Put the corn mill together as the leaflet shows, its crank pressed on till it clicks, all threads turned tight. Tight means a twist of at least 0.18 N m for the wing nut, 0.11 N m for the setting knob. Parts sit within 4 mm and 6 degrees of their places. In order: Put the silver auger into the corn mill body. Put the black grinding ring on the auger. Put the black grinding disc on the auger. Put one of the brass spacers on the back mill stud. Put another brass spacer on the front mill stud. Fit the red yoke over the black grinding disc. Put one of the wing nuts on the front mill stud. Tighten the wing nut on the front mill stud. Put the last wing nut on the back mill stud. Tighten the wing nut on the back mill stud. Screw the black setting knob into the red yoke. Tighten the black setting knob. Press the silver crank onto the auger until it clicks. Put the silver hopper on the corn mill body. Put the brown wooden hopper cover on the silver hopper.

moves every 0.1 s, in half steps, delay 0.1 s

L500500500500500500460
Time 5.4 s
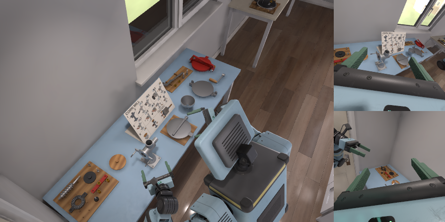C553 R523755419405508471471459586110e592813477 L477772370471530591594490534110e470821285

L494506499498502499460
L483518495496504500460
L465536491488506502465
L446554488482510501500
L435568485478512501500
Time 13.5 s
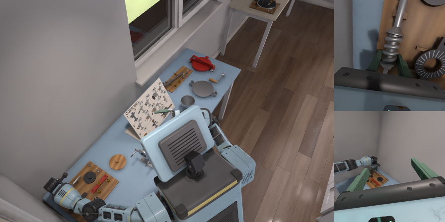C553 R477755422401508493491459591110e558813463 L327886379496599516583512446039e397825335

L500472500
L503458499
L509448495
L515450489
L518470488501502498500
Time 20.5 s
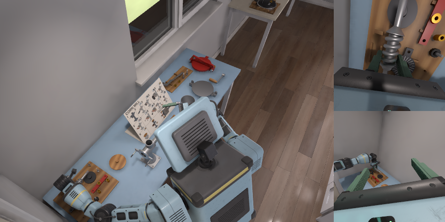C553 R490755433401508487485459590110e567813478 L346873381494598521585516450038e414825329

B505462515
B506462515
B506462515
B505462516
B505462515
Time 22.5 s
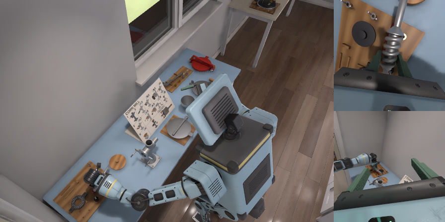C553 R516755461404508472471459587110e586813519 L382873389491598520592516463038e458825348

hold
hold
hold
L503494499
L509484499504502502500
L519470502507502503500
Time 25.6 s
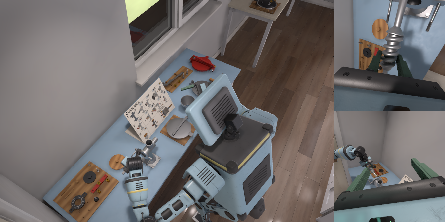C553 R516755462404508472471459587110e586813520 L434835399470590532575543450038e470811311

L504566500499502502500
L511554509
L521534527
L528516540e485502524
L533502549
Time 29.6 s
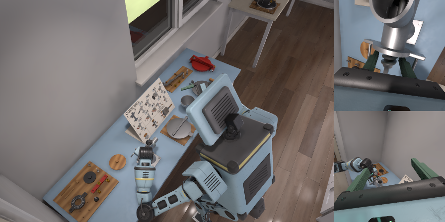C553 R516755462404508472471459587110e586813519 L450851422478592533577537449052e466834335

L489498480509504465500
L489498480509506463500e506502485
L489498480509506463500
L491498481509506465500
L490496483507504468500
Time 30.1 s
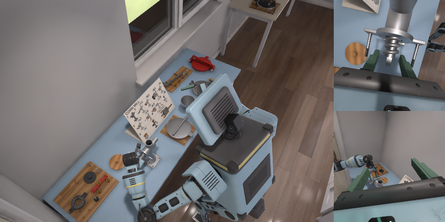C553 R516755462404508472471459587110e586813519 L447850417510591541584514447052e467834330

L493498486504504476500
L495498491503502484500
hold
L500500500501500498500
hold
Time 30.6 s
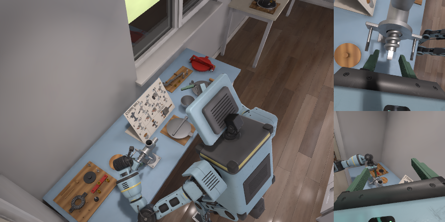C553 R516755462404508472471459587110e586813519 L445850414529585544583500445052e467834330

hold
L500500500500500500460
L500500500500500500460
L500500500500500500460
L500500500500500500461
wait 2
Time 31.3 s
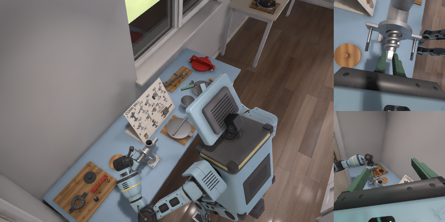C553 R516755462404508472471459587110e586813519 L445850414529585544583500445017e467834330

hold
hold
L502500505
L507500509
L512502518
L517500527
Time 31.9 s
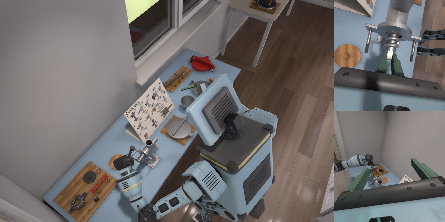C553 R516755461404508472471459587110e586813519 L446850415529585544583500445012e467835331

L519500532500500500500
L519500532
L518500529
L514500523
L510500517
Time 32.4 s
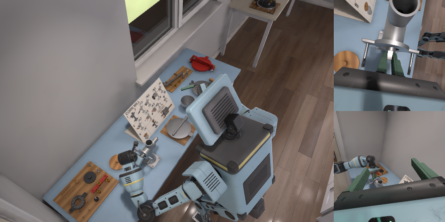C553 R516755462404508472471459587110e586813519 L451850423529585544583500445012e466836336

L507502509
L502502505
hold
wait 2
L499500502500500500500
hold
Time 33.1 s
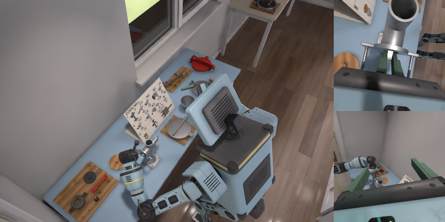C553 R516755461404508472471459587110e586813519 L452850424529585544583500445012e466837338

hold
hold
L500500500500500500500
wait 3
L500500500500500500540
L501500503500500500540
L502502505503498499540
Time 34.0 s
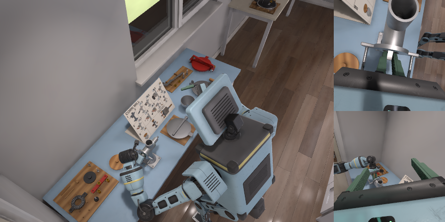C553 R516755462404508472471459587110e586813519 L452850424529585543583500444021e466837338

L501502503503498499532
hold
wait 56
L496492498
L492482492
L484460480
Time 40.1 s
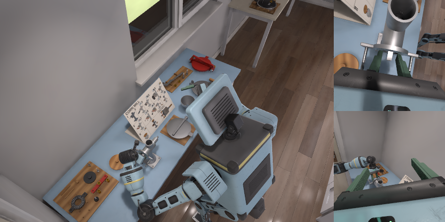C553 R516755462404508472471459587110e586813519 L452850424530585544583500444035e466837338

L475436467500496500500e486456481
L461414453500488500500e482434466
L467444455497480497500
L467468464498472495500
L466476468500466496500
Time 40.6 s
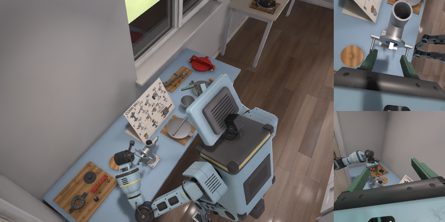C553 R517755461404508472471459587110e586813519 L446837416526585546587500451060e464827332

L468484467497462497500
L467484466497462497500
L467484466497462497500
L467484466497462497500
L467484466499462497500e514478467
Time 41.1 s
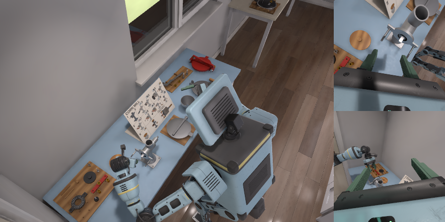C553 R516755461404508472471459587110e586813519 L437832408513585551598495483060e466820321

L467486466500462496500
L467488466500460496500
L467486466499460497500
L467486464499462497500
L469486465500462496500e507510494
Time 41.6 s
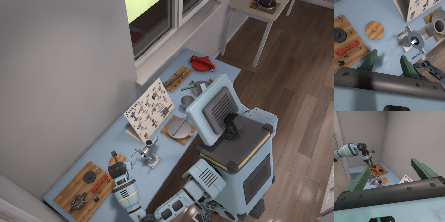C553 R516755462404508472471459587110e586813519 L428828399497586552598492520060e470815314

L469488465500462496500e509518495
L467488464499462497500
L468488462499462497500
L468490462501462498500
L468490462501460498500
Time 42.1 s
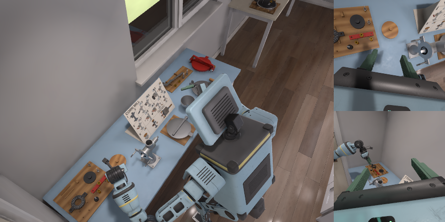C553 R516755462404508472471459587110e586813519 L420824389482586548585488552060e472818312

L468492462502460496500
L471490461501462498500
L471492461501462498500
L469492461501462498500
L469494461501462498500
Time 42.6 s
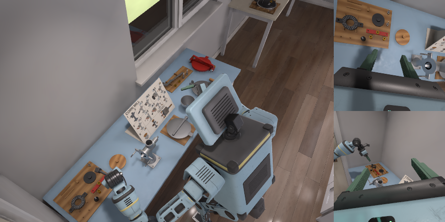C553 R516755462404508472471459587110e586813519 L412822379468586540560485579060e473819311

L470494459501462498500
L472496460501462498500
L472496460503460499500
L472496458502460501500
L473498456500462500500
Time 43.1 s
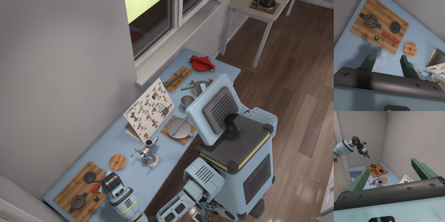C553 R516755462404508472471459587110e586813519 L404821368458586529528482594060e473819310

L473500456500462500500
L473502456502462501500
L473504456502462501500
L476504455500462500500
L477506453500460500500
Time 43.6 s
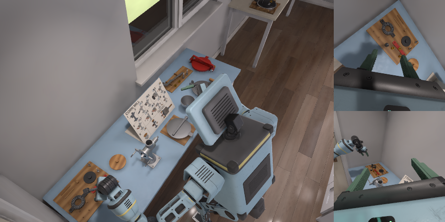C553 R516755462404508472471459587110e586813519 L396821356450586514493481598060e473818310

L477510453500460500500
L477514451499462502500
L478516449499462502500
L479518447497462501500
L480518450497464501500
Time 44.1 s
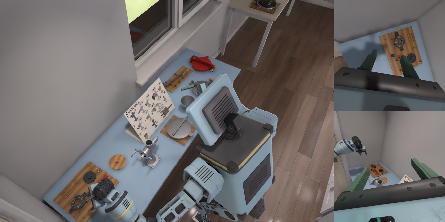C553 R516755462404508472471459587110e586813519 L390824343449586495459480589060e473817309

L483520454497466501500
L489518465498474499500
L493512475500482500500
L497506488
hold
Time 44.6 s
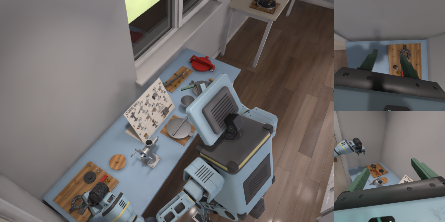C553 R516755462404508472471459587110e586813519 L386828333452586481436481575060e473815309

hold
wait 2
B501500499
B509499491
B524497477
B539494463
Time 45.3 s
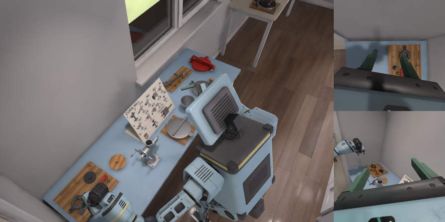C553 R517754462404508473472459587110e586813520 L385829334452586481436481575060e471815311

B549492454
B552491452
B546492456
B534495467
B518498482
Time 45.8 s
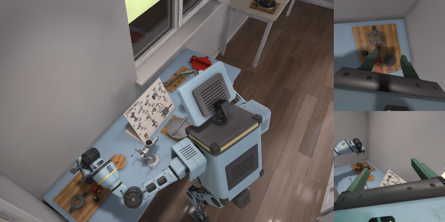C553 R514755492401508487485460590110e593813540 L366829384450586487448482583060e447815352

hold
hold
hold
hold
hold
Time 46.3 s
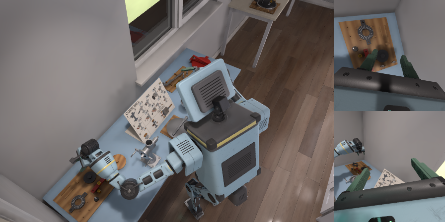C553 R516755500401508491489459591110e595813543 L362829399449586490452481585060e443815360

hold
hold
hold
hold
L498502499500500500540
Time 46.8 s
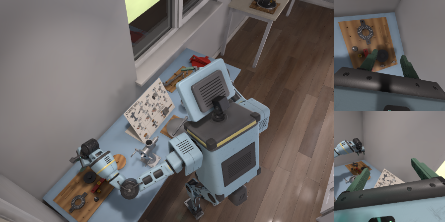C553 R515755500401508491489459591110e595813544 L362829399449586490452481585060e443815360

L496506494500494500500
L491514485498488499500
L484526471496482498500
L478540460494474498500
L477552451494470499500
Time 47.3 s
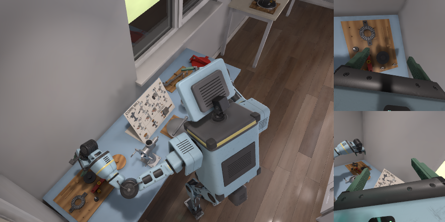C553 R515755501401508491489459591110e595813544 L360832396451586485445483582100e443815360

L480560446492468499500
L483570443491470496500
L485572444491474496500
L491578446491480496500
L494582447492484494500
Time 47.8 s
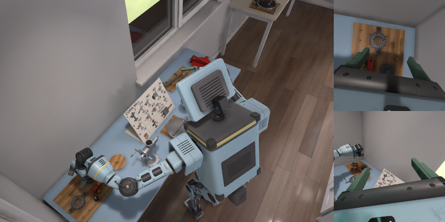C553 R515755501401508491489459591110e595813544 L355849382460585466424490564100e442814361

L496582453490488493500
L498574460490490493500
L502556470493494495500
L502538481496498498500
L502520490
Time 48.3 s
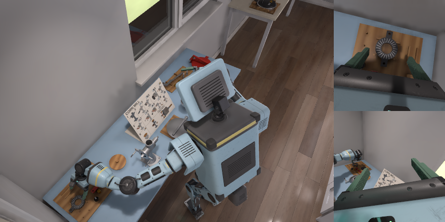C553 R515755501401508491489459591110e595813544 L353869370469584456417499556100e442820365

L499506497498500499500
hold
hold
L499508497
L497518492
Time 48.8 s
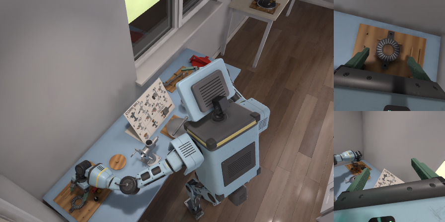C553 R515755501401508491489459591110e595813544 L353871369470584455417500556100e442822366

L492532488500498500500
L489542485
L489546485502498501500
L488544482
L490534483
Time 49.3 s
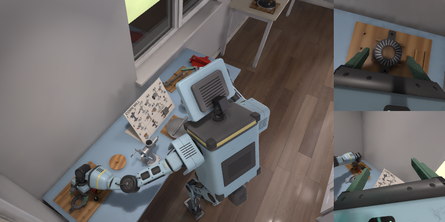C553 R515755501401508491489459591110e595813544 L351880366471584455416500555100e441825370

L492526488
L494516493e493498512
L498510495e494492504
L497502497
hold
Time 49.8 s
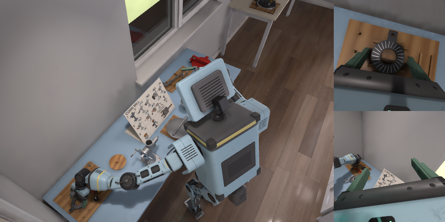C553 R515755501401508491489459591110e595813544 L350887363470584455416500554100e440827374

hold
hold
L500500500500500500460
L501500498500500500460
L500500500500500500460
L500498500500500500460
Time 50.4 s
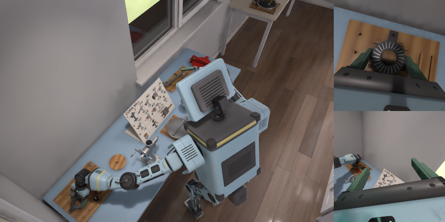C553 R515755501401508491489459591110e595813544 L350887363470584455416500554087e440826374

L500498500500500500490
L500498500500500500490
L500498500500500500490
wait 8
L500490500
L500480500
L502462501502500501500
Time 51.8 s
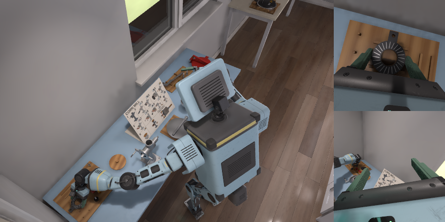C553 R515755501401508491489459591110e595813544 L349886363470584455416500554085e440826373

L506450507504502500500
L509450515511506500500
L515460522514508502500
L518470525515510500500
L517482527515510500500
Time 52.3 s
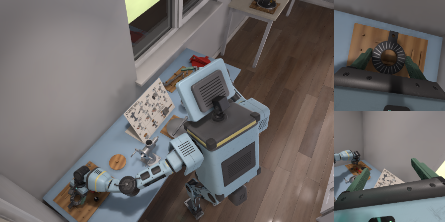C553 R515755500401508491489459591110e595813544 L352875366468587463419494558085e442818364

L517490527515510500500e513486469
L516492524513510501500
L517490522513508501500
L524486530519512502500
L534484536525516502500
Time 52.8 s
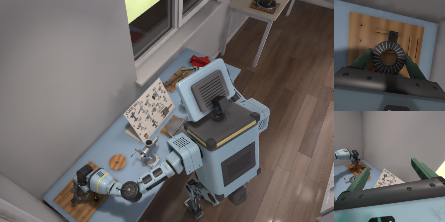C553 R515755501401508491489459591110e595813544 L356872373465591476424487564085e446816355

L543484536529520504500
L547482538531520504500
L550482535531520504500
L553482534531522504500
L558484531531522504500
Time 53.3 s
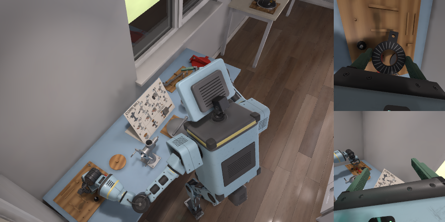C553 R515755501401508491489459591110e595813544 L369867382460591510438465571085e458830346

L560484528531522504500
L563484525531522504500
L565482526531522504500
L568482525530522506500
L569480523530522506500
